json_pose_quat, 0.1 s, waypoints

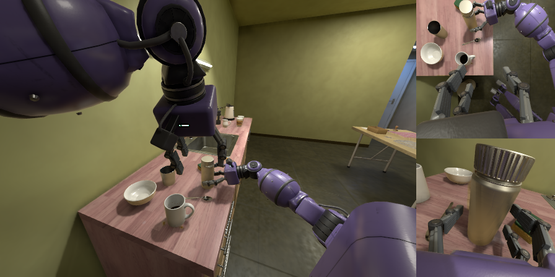R 669 -417 968, 71 64 -30, 67 -74 0, 100. L 414 -216 1258, 25 -32 -91, -70 -71 5, 82. Camera 167 -55 1421, 75 -55 -36, -59 -80 0
{"right": {"position": [0.669, -0.417, 0.968], "rotation": [0.214, -0.751, -0.290, -0.553], "gripper": 0.100}, "left": {"position": [0.414, -0.216, 1.258], "rotation": [0.103, 0.906, -0.368, 0.182], "gripper": 0.082}}

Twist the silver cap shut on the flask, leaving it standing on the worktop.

{"right": {"position": [0.669, -0.416, 0.969], "rotation": [0.215, -0.750, -0.290, -0.554]}, "left": {"position": [0.414, -0.216, 1.257], "rotation": [0.102, 0.907, -0.369, 0.177]}}
